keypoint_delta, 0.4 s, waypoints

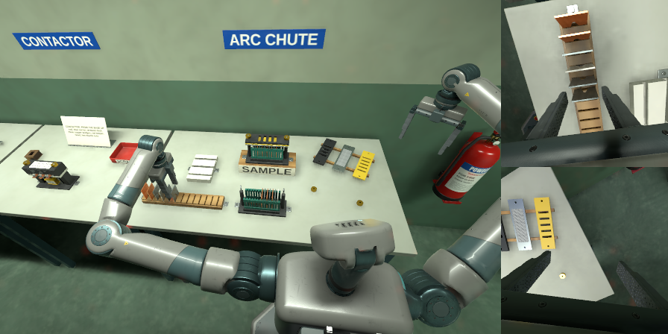R 611 646 696, 0 100 0, 73 0 -68, 128. L -397 836 666, 0 100 0, 14 0 99, 66. Base. Camera 923, -4 73 68, 100 6 0

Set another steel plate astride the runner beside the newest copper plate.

R501500500499501499501500500 L500500500496499478503499523 B500501500
